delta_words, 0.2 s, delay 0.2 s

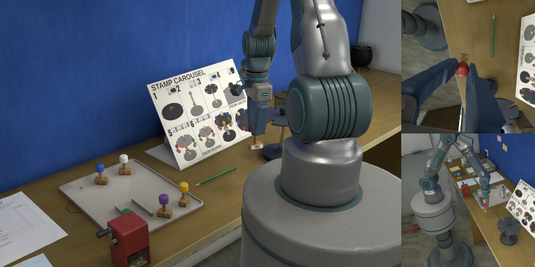R 149 555 1195, -1 100 -2, -28 1 96, 23. Base. Camera 755, -1 43 90, 100 1 0

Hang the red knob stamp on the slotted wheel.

R right 95 down 2 away 58 cw 1 close 23 B500500500
